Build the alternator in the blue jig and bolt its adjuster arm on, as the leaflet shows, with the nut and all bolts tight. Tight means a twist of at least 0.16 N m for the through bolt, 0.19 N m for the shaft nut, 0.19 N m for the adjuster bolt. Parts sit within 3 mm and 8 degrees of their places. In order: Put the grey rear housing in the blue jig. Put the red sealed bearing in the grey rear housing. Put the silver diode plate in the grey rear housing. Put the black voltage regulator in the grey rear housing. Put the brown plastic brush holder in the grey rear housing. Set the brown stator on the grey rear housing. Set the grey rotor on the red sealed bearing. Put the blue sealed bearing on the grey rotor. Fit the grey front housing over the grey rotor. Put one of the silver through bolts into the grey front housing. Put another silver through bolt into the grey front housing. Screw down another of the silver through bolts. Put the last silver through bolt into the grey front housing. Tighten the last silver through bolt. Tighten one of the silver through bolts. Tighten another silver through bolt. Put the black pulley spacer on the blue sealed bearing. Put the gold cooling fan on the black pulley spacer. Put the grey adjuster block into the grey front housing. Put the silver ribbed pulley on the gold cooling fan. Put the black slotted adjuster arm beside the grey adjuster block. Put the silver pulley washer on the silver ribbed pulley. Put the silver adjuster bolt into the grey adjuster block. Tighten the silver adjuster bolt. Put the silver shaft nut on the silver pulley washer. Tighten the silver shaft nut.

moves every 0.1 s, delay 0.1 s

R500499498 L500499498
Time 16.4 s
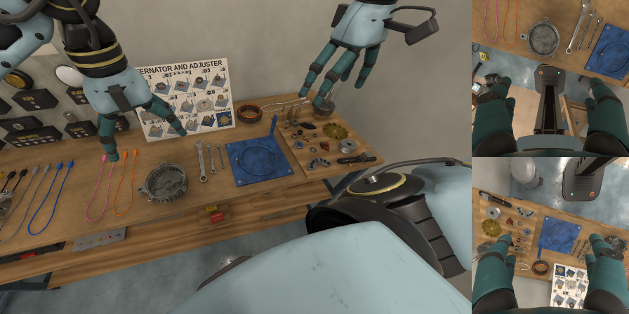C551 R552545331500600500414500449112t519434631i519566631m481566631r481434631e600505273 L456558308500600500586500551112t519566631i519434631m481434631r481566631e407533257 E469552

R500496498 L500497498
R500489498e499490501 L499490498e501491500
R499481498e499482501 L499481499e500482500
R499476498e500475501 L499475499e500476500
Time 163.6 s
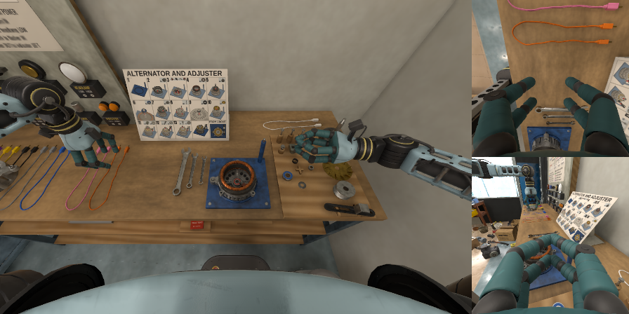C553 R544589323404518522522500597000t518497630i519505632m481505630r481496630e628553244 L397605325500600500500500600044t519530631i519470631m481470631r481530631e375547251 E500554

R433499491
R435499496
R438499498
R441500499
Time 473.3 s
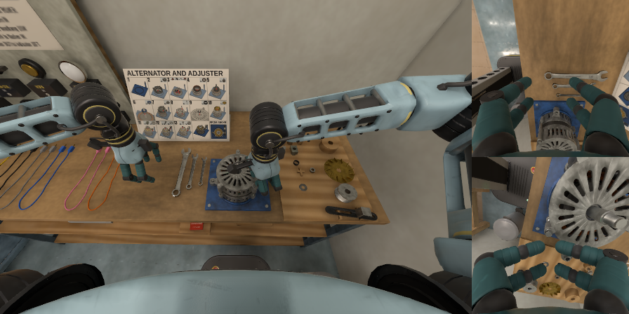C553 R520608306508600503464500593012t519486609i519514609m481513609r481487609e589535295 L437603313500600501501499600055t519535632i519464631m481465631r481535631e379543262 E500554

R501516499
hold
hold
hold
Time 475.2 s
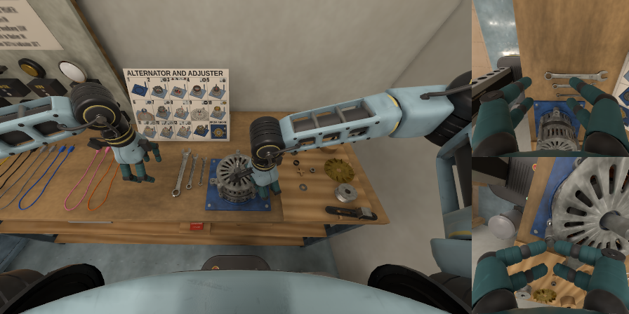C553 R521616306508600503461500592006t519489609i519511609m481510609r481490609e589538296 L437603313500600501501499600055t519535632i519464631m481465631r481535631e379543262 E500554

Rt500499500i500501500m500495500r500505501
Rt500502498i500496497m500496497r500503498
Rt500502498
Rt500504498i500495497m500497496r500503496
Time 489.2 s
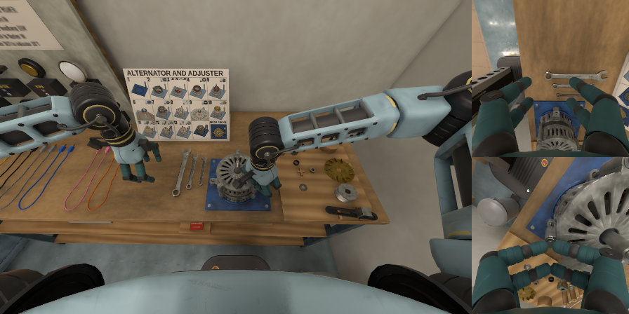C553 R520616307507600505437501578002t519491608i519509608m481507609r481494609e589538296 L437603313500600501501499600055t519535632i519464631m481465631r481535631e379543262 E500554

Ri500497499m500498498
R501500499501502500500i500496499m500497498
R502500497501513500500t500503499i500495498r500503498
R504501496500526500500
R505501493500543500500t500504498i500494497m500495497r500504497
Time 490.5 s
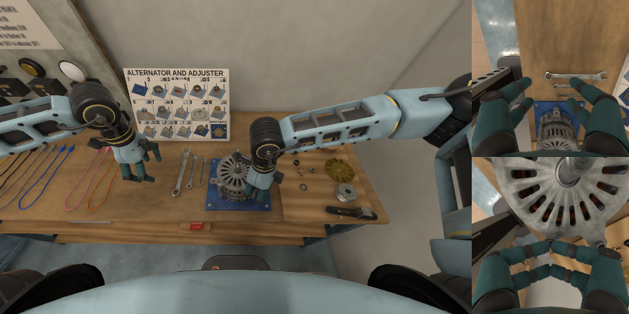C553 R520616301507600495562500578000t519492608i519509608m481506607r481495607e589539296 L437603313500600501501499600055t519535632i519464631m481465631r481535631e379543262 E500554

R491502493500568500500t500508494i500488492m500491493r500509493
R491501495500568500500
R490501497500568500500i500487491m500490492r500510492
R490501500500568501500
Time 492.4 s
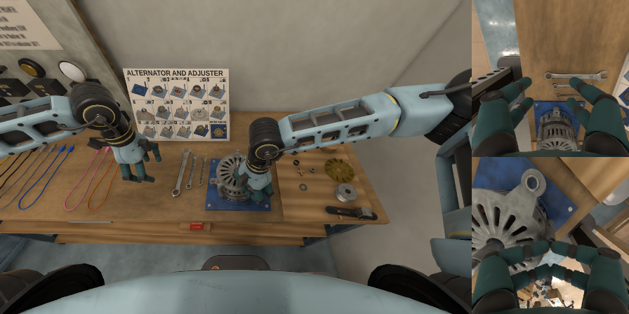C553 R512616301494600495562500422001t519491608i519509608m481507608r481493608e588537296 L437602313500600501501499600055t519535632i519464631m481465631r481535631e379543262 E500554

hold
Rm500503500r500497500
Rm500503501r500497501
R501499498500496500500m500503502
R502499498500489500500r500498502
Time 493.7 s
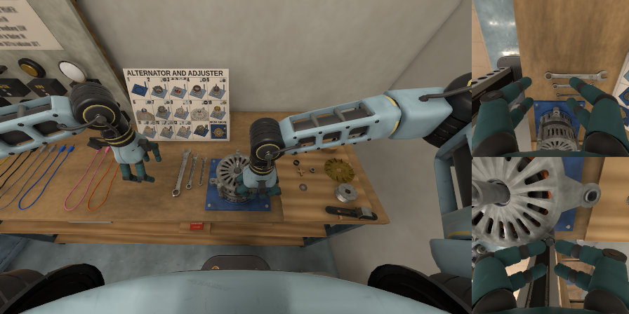C553 R517616299501600492599500511010t519487609i519513609m481513609r481487609e589539296 L437603313500600501501499600055t519535632i519464631m481465631r481535631e379543262 E500554

R511500507500425500500
R509500509500425499500
R507499510500425499500
R504499511500425499500e500497500
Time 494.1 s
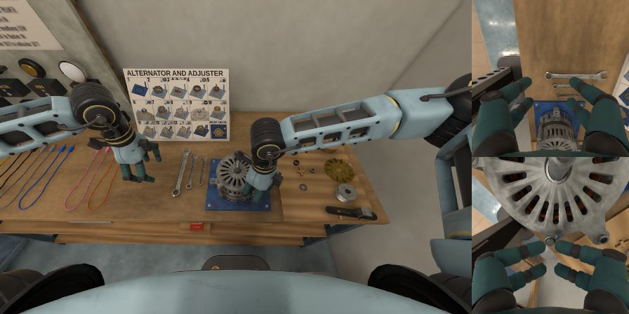C553 R520616301507600495557500582010t519487609i519513609m481513609r481487609e589539296 L437603313500600501501499600055t519535632i519464631m481465631r481535631e379543262 E500554

R501500511500427500500e499498500
R499500510500430500500e499498500
R497501508500440500500
R497501505500454500500
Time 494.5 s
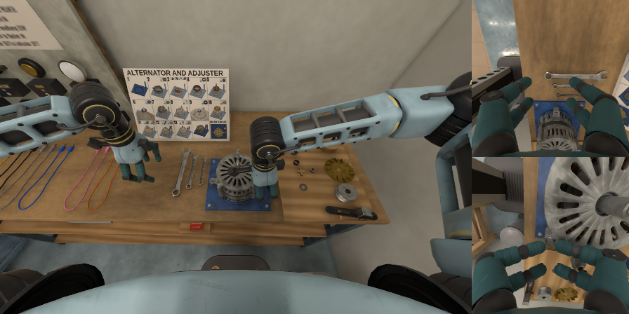C553 R521615305508600502477500597010t519487609i519513609m481513609r481487609e589538296 L437602313500600501501499600055t519535632i519464631m481465631r481535631e379543262 E500554

R498501503500470500500
hold
hold
hold
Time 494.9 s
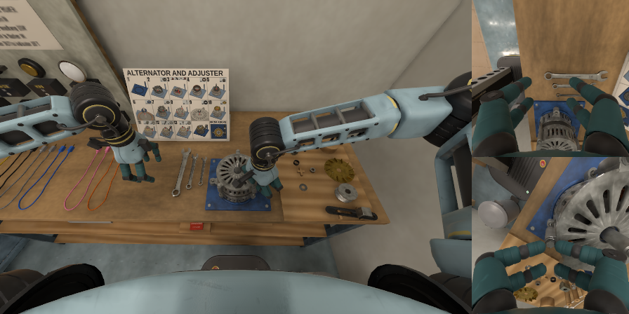C553 R520616307507600505439500579010t519487609i519513609m481513609r481487609e589538296 L437602313500600501501499600055t519535632i519464631m481465631r481535631e379543262 E500554

hold
hold
R501499499500499500500t500505500i500495499m500495500r500505500
hold
Ri500495500r500505500
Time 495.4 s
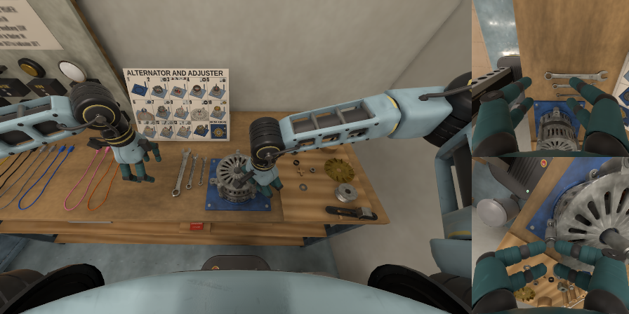C553 R520616307507600506437500578006t519489609i519512609m481511609r481488609e589538296 L437602313500600501501499600055t519535632i519464631m481465631r481535631e379543262 E500554

Rt500505500i500499500m500495500r500505500
Rt500499500i500501500m500495500r500505500
Rt500502499i500496497m500497498r500503498
Rr500502497
Rt500503499i500494498m500497497r500503497
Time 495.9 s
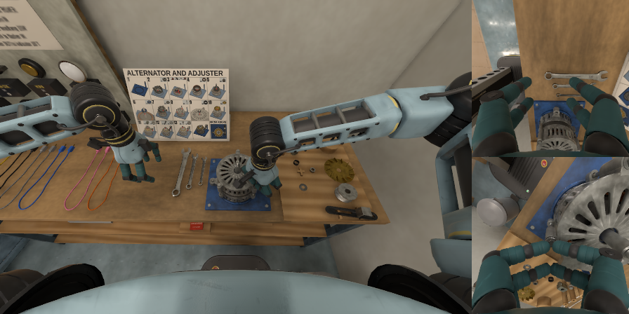C553 R520616307507600505437500578001t519492608i519509608m481506608r481493608e589538296 L437603313500600501501499600055t519535632i519464631m481465631r481535631e379543262 E500554

Rt500503499i500495498r500504497
R501501499500502499500i500494497m500496497
R502501497500513499500t500504498r500505497
R503501496500526500500t500504497i500493495m500495496
R504502493500543500500t500505497i500492495r500506496
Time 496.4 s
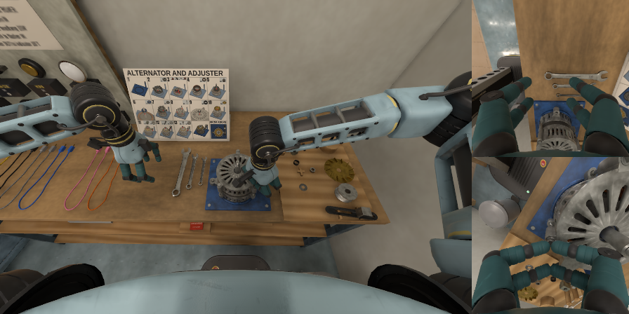C553 R520615307508600505443500582000t519492609i519509609m481506608r481494608e589538296 L437603313500600501501499600055t519535632i519464631m481465631r481535631e379543262 E500554

R504502491501555500500e501499500
R503502489501563500500t500506496i500491494m500493495r500506495
R502502488500566499500
R500502488500568500500i500490493r500507494
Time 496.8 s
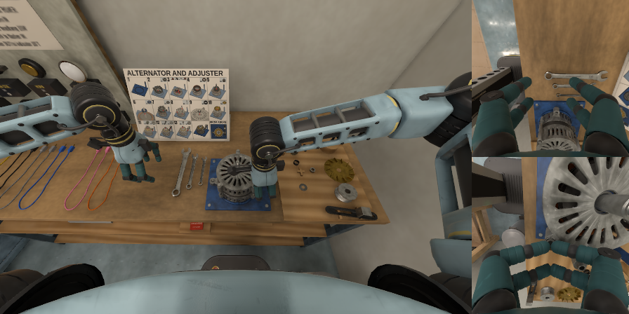C553 R521616304509600501500500600000t519492609i519509609m481506608r481495608e589538296 L437603313500600501501499600055t519535632i519464631m481465631r481535631e379543263 E500554

R498502488500568500500t500507495i500489493m500492494r500508494
R496502489500568500500e500501500
R494502490500568500500i500488492m500491493r500509493e498500501
R492502492500568500500e498499501
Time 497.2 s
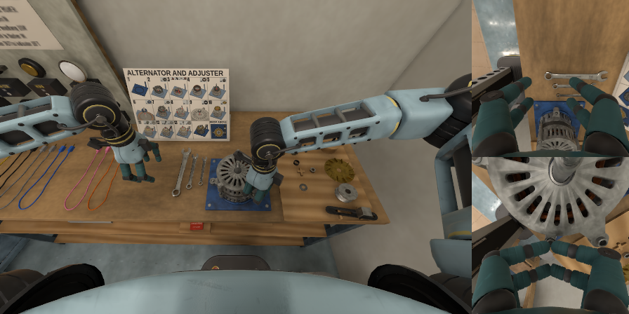C553 R520615300506600495569500572000t519492609i519509609m481505607r481495608e590539296 L437602313500600501501499600055t519535632i519464631m481465631r481535631e379543262 E500554

R491502493499568500500t500508494i500487490m500490492r500510492
R490502495499568500500
R490502497499568500500t500509493i500486489m500489491r500511491
R490502500500568500500
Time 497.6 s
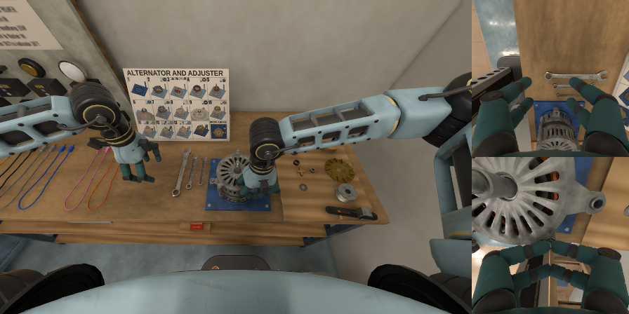C553 R516616299501600492600500504000t519492608i519509609m481505607r481495608e589539296 L437603313500600501501499600055t519535632i519464631m481465631r481535631e379543262 E500554

R491502502500567500500i500485488m500488490r500512490e497499501
R493502503500560500500e499496500
R495502503500549501500t500510492i500484487m500488489r500513489
R498502502500532501500
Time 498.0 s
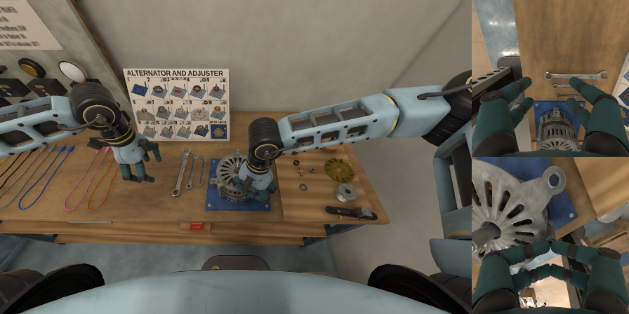C553 R513616300495600494578500437000t519492609i519509609m481505607r481495608e588538296 L437603313500600501501499600055t519535632i519464631m481465631r481535631e379543262 E500554

Rt500511491i500483486m500487488r500513488
hold
Rt500512490i500483484m500486487r500514486
hold
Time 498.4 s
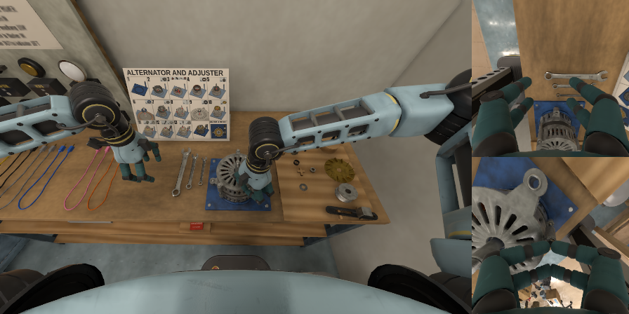C553 R512615301494600495563500423000t519492609i519509609m481505607r481495607e589537296 L437602313500600501501499600055t519535632i519464631m481465631r481535631e379543262 E500554

Ri500482483m500485486r500515485
Rt500507495i500490492m500492493r500508493
Rt500499500i500500501m500500501r500500501
Rt500498500i500502500m500502500r500498500
Rt500495500i500505500m500504500r500496500
R501501499i500506500m500504499r500496499
Rt500496501i500504500
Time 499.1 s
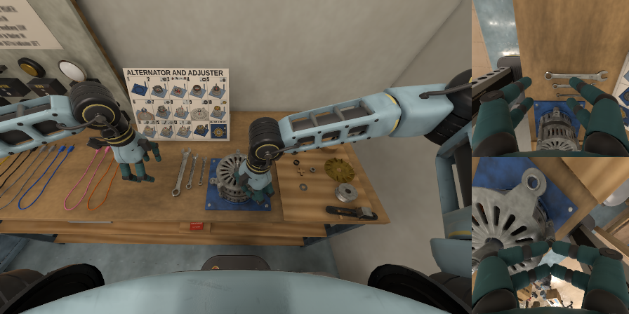C553 R512616301494600495563500423005t519489608i519511608m481508608r481492608e588537296 L437602313500600501501499600055t519535632i519464631m481465631r481535631e379543262 E500554

Ri500501500
Rm500503501r500497501
R501499498500497500500m500503501r500497501
R502499497500490500500
R503498496500476500500i500500501m500502501r500498501
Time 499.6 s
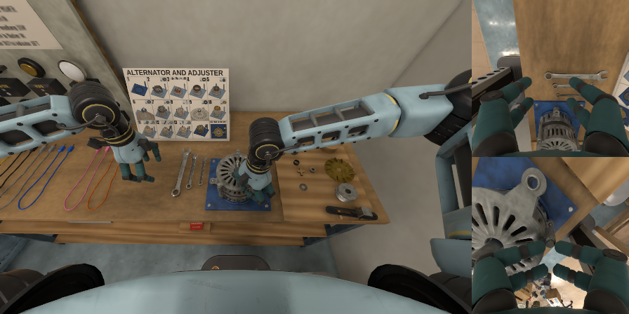C553 R512616301494600495564500423010t519487609i519513608m481511608r481489608e588538296 L437602313500600501501499600055t519535632i519464631m481465631r481535631e379543262 E500554

R506499494500459500500
R508499494500444500500
R511500494500434500500
R512499496499429500500e501500500
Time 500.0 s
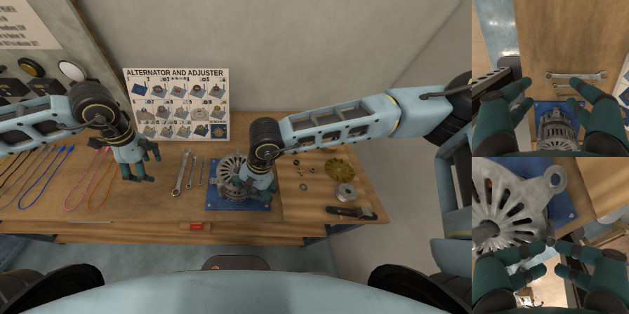C553 R514615299497600492592500461010t519487609i519513609m481513609r481487609e589539296 L437602313500600501501499600055t519535632i519464631m481465631r481535631e379543262 E500554

R513499499500426500500
R513499502500425500500
R513500504500425500500
R511500507500425499500
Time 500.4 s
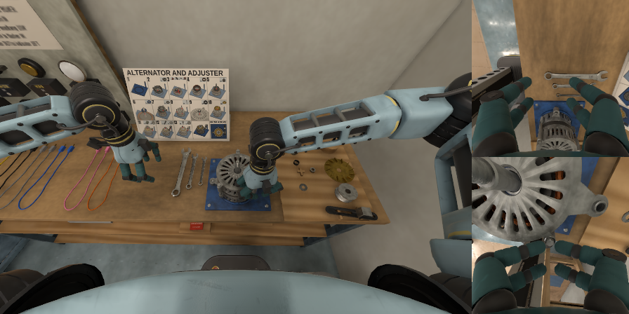C553 R518615299504600492590500543010t519487609i519513609m481513609r481487609e590539296 L437602313500600501501499600055t519535632i519464631m481465631r481535631e379543262 E500554

R509500509500425499500e498498501
R507499510500425499500e497498501
R504499511500425500500e499497500
R501500511500427500500e499498500
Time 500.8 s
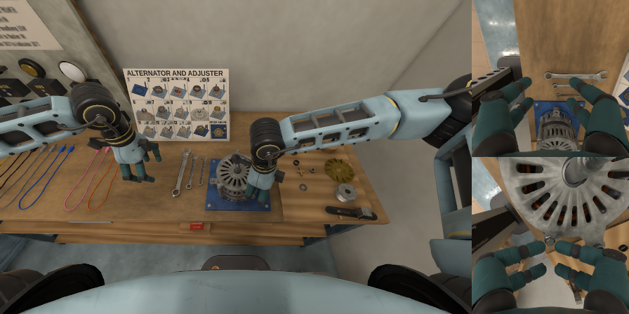C553 R521616302509600497537500593010t519487609i519513609m481513609r481487609e589539296 L437603313500600501501499600055t519535632i519464631m481465631r481535631e379543262 E500554

R499500511500430500500
R497500508500440500500
R497501505500454500500
R498501503500470500500
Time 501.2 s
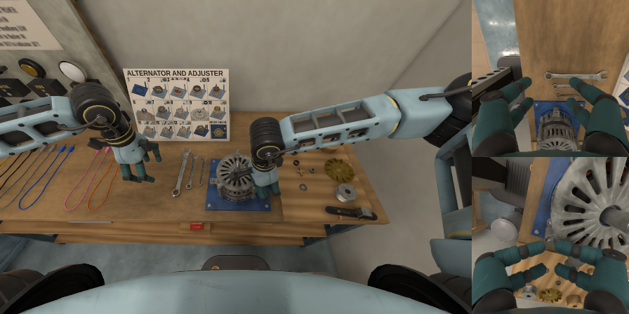C553 R521616306508600504460500592010t519487609i519513609m481513609r481487609e589539296 L437603313500600501501499600055t519535632i519464631m481465631r481535631e379543262 E500554

hold
hold
R500500499500498500500
hold
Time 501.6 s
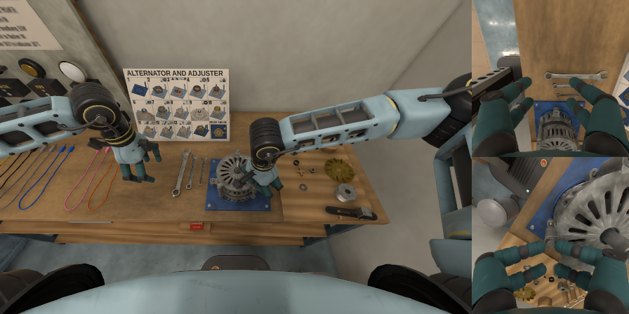C553 R520616307507600506437500578010t519487609i519513609m481513609r481487609e589539296 L437603313500600501501499600055t519535632i519464631m481465631r481535631e379543262 E500554

hold
R501499499t500505500i500495500m500495500r500505500
hold
R501499499i500495500r500505500
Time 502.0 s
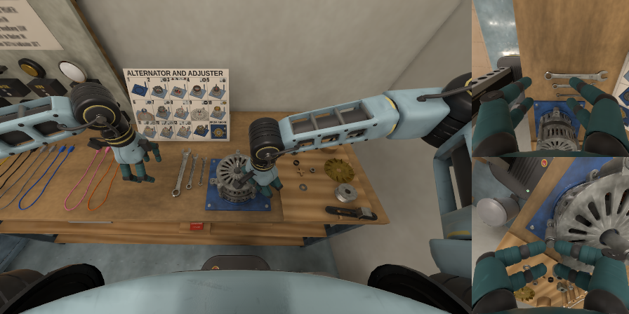C553 R520616307507600506437500578006t519489609i519511609m481512609r481488609e589539296 L437603313500600501501499600055t519535632i519464631m481465631r481535631e379543262 E500554

Rt500501500i500500499m500495500r500505500
Rt500499500i500501499m500495500r500505500
Rt500502499i500495497m500497498r500503498
Rr500503497
Rt500503499m500498497
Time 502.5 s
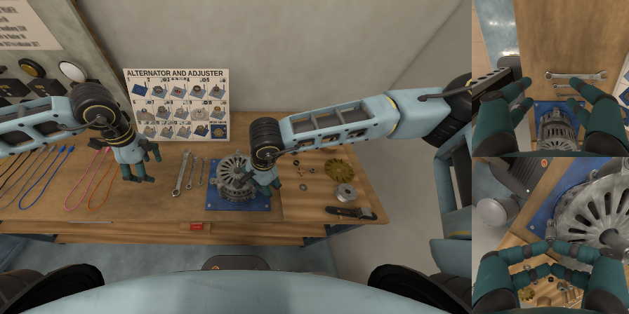C553 R520616307507600506437500578002t519491608i519509608m481507609r481494609e589539296 L437603313500600501501499600055t519535632i519464631m481465631r481535631e379543262 E500554

hold
R501500499500502500500t500503499i500495498m500497498r500503498
R502501497500513500500t500503498i500494496m500496497r500504497
R504501496500526500500t500504498
R505501493500543500500t500504497i500493495m500495496r500505496
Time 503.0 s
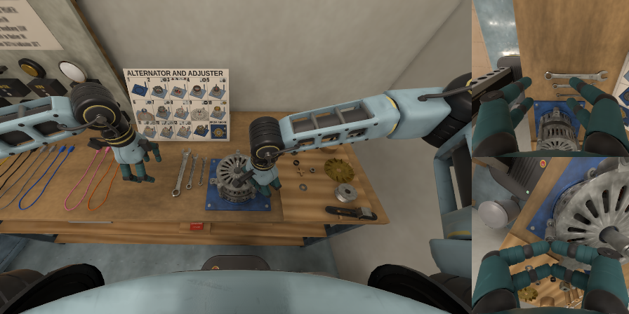C553 R520616307507600505443500582000t519492609i519508609m481506608r481494608e589539296 L437603313500600501501499600055t519535632i519464631m481465631r481535631e379543262 E500554

R505501491500555500500e499501500
R503501489500563500500t500505497i500492495m500494496r500506496e499499500
R502501488500566500500i500491494
R500501488500567499500t500506496m500493495r500507495
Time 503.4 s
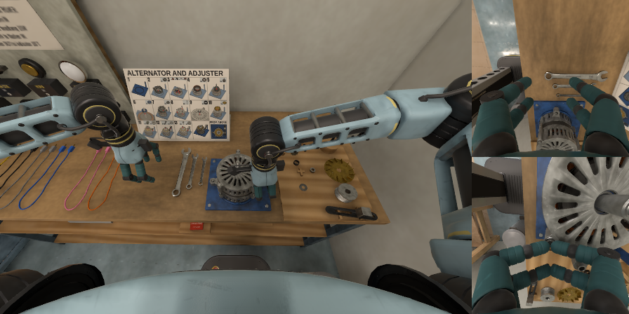C553 R521616304508600500500500600000t519492608i519508609m481506607r481495607e589539296 L437603313500600501501499600055t519535632i519464631m481465631r481535631e379543262 E500554

R498501488500568499500i500490493
R495501489500568499500
R494502490500568500500t500507495i500489492m500492494r500508494e498502501
R492502492500568500500e498501501
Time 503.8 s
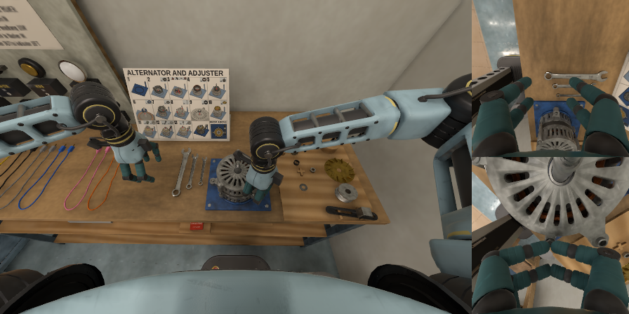C553 R520616301507600494569500572000t519492608i519508609m481506607r481495607e589539296 L437602313500600501501499600055t519535632i519464631m481465631r481535631e379543262 E500554

R491501493500568500500t500508494i500488490m500491493r500509492e500499500
R490501495500568500500e500499500
R490501497500568500500i500487490m500490492r500510492e498501501
R490501500500568500500t500509493i500486489r500510491e498500501
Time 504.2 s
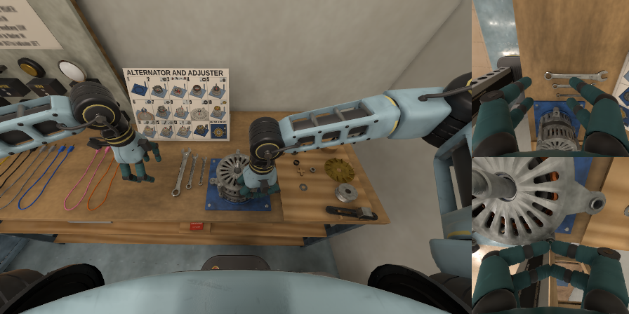C554 R516615299501600492600500504000t519492608i519508609m481506607r481495607e589539296 L437602313500600500501500600055t519535632i519464631m481465631r481535631e379543262 E500554

R490501502500567500500m500489491r500511491e498499501
R492501503500559501500i500485488e499499500
R495501504500549501500t500510492i500485487m500488490r500512490e499500500
R497501502500532501500e499500500
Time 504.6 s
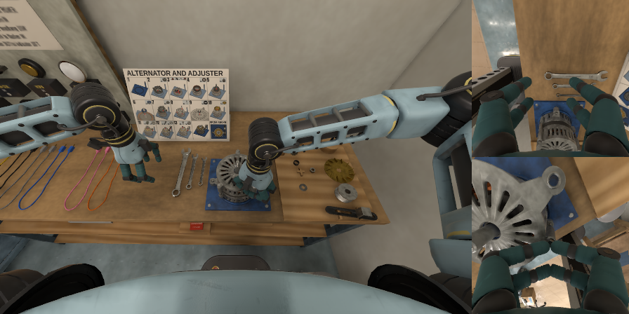C553 R513616300494600494574500432000t519492608i519508609m481505607r481495607e589539296 L437603313500600501501499600055t519535632i519464631m481465631r481535631e379543262 E500554

Ri500484486m500487489r500513489
hold
R501501499500502500500t500511491i500483485m500487488r500514488
hold
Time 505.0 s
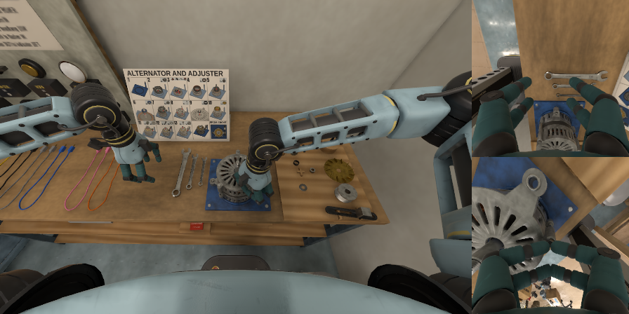C553 R512616301494600495563500423000t519492608i519508609m481505607r481495607e589539296 L437603313500600501501499600055t519535632i519464631m481465631r481535631e379543262 E500554

Rt500512490i500482484m500486487r500514487
Rt500506496i500490493m500492494r500508494
Rt500499500i500500499m500500501r500499500
Rt500498500i500502500m500502500r500498500
Rt500495500i500505500m500504500r500496500
Rm500504499r500497499
hold
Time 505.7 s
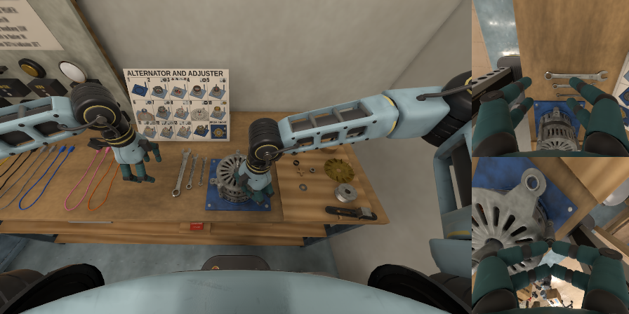C553 R512616301494600495563500422006t519489608i519511608m481508608r481492608e588539296 L437603313500600501501499600055t519535632i519464631m481465631r481535631e379543262 E500554

Rm500504500r500496500
Rm500503501r500496501
R501499498500496500500m500503501
R501499498500489500500m500502501r500498501
R503498496500476500500
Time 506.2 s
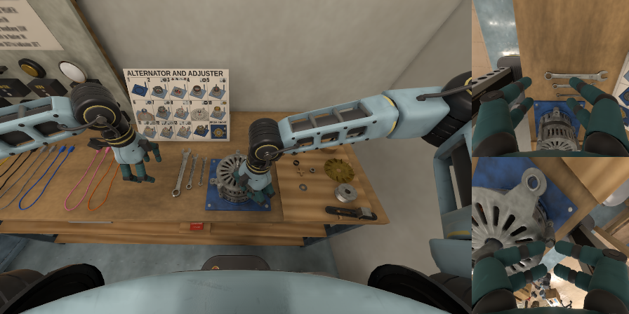C553 R512616301494600494565500424010t519487608i519513609m481512608r481488608e589539296 L437603313500600501501499600055t519535632i519464631m481465631r481535631e379543262 E500554

R506499494500459500500t500500501m500501501r500499501
R509499493500445500500
R511499494500434500500
R512499496500429500500e500502500
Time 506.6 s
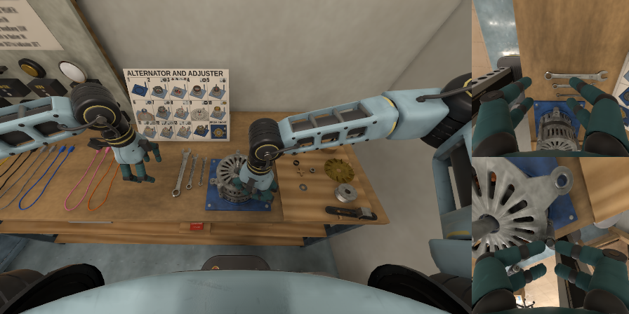C553 R515616299498600492596500471010t519487609i519513609m481513609r481487609e589540296 L437603313500600501501499600055t519535632i519464631m481465631r481535631e379543262 E500554

R513499499499426500500
R513500502499425500500
R512500505499425500500e499499500
R511500507500425500500e499499500
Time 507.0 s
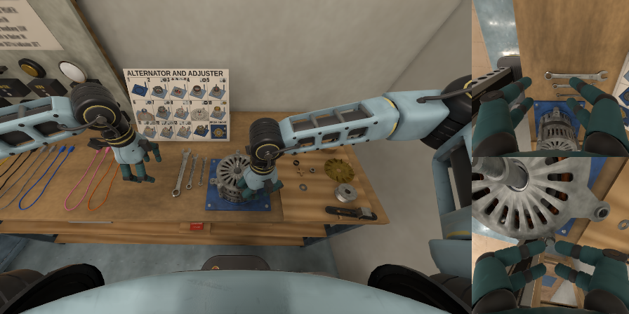C553 R518616299504600492590500543010t519487609i519513609m481513609r481487609e589540296 L437603313500600501501499600055t519535632i519464631m481465631r481535631e379543262 E500554

R509499508500425500500e499498500
R507499510500425500500e499499500
R504500511500425500500e499498500
R501500511500427500500
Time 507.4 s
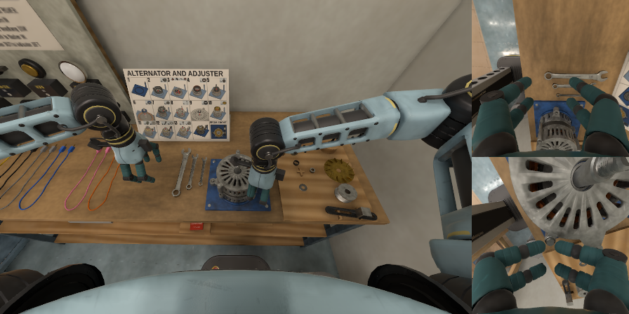C553 R521616302509600498527500596010t519487609i519513609m481513609r481487609e589540296 L437603313500600501501499600055t519535632i519464631m481465631r481535631e379543262 E500554

R499500510500430500500
R497500508500440500500
R497501506500454500500
R498501503500470500500
